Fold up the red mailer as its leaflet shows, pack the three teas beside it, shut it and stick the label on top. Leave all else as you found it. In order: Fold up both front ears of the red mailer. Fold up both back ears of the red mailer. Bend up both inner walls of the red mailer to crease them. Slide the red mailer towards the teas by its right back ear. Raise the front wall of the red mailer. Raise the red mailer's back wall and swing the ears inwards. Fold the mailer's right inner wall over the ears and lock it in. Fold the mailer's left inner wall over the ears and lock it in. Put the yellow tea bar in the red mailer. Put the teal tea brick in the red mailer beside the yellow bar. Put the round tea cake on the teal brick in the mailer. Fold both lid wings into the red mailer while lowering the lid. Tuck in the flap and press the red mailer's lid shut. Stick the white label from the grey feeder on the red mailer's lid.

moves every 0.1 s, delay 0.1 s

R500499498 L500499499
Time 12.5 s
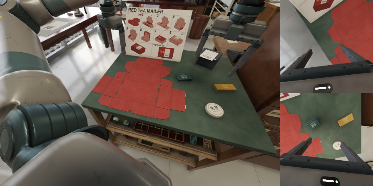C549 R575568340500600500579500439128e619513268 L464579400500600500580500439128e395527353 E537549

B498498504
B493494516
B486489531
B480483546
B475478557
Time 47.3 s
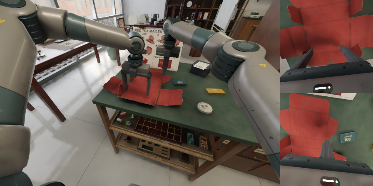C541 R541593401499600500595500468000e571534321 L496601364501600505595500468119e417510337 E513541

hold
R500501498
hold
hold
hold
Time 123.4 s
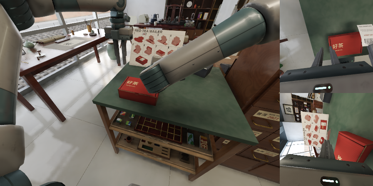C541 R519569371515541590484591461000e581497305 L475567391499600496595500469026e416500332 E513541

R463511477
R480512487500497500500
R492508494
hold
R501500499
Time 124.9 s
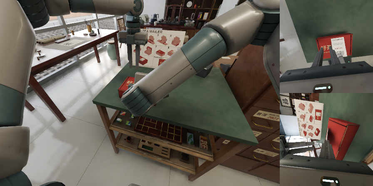C541 R503581361507542591487590459000e567503311 L495571383499600497595500469026e426498333 E513541

R498517493 L540539484
R499513495 L523542490
R499510496 L510537495
L502528497e502512507
L500523499
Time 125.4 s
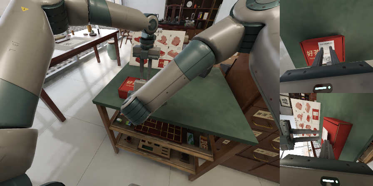C541 R502588359507542591487590459000e563508313 L508587377499600496595500470026e437503337 E513541

L500518499
L501516499
hold
R500499498500500500510
R499498495500500500509e497497498 L500508499
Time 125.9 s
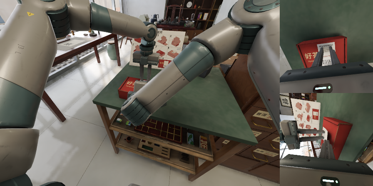C541 R503588360507541591487591460000e563509314 L508593378499600497595500470026e437506339 E513541

R497495490500500500505
R496492483
R494489478 L500507499
R494480472 L500501499
R495470469500501500507 L500495499
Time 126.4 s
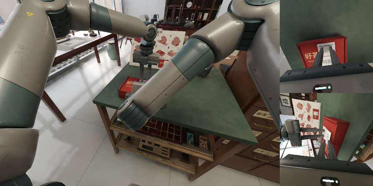C541 R501585354507541591487591460009e560506313 L508592378499600497595500470026e437506339 E513541

R499462467e499471483 L499490495
R502461467500500500509e503469481 L498486490
R504466472 L495488480
R503474478500500500505 L493494474e488488493
R502486488 L494504478
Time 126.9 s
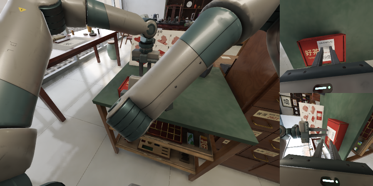C541 R500570340507542591487591460030e559495306 L507589374499600497595500470026e435503337 E513541

L496510486
R501498499 L498512493
L500511497
hold
R501499498
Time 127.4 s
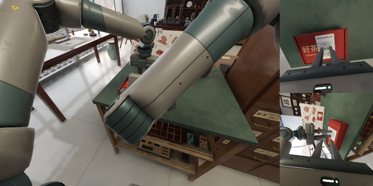C541 R500568338507542591487590459030e560492304 L505593369499600497595500470026e432502336 E513541

L500498499
L500493499500500500500
L500489497
L499486493
L495490481
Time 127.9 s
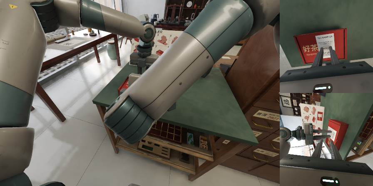C541 R500568338507542591487590459030e560492304 L505591369499600497595500470026e431502336 E513541

L492496473e489490492
L493504475
L496509484
L499512493
L500511497
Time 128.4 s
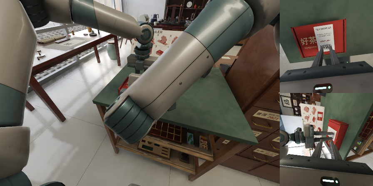C541 R500568338507542591487590459030e560492304 L503591361499600497595500470026e427498334 E513541

hold
hold
L501497499
L501491499
L501480499
L499470499
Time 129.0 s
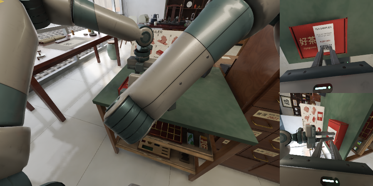C541 R500568338507542591487590459030e560492304 L503592360499600497595500470026e427499334 E513541

L493459502e494486489
L486453506501500500503e489484487
L474454513e480487486
L463460519501500500504e472494488
L455466523502500500500e468499490
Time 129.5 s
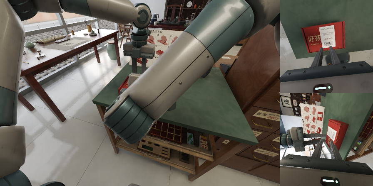C541 R500568338507542591487590459030e560492304 L498576363500600498595500470029e423493329 E513541

L454470524502500500505e469501490
L461475520502500500500e476501492
L471481514e484501494
L484489507
hold
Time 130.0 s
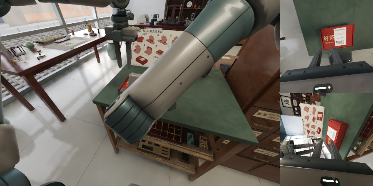C541 R501568338507542591487590459030e560492304 L481563372501600500595499470038e410492324 E513541

L499498500
hold
hold
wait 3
L502499498
hold
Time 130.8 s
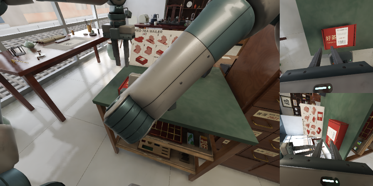C541 R501568338507542591487590459030e560492304 L479562373500600500595500470038e409492324 E513541

hold
hold
hold
hold
hold
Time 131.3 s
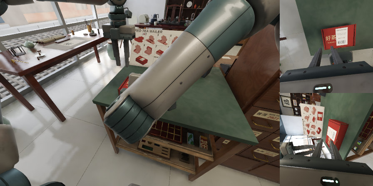C541 R501568338507542591487590459030e560492304 L479562373500600500595500470038e410492324 E513541

hold
hold
hold
hold
hold
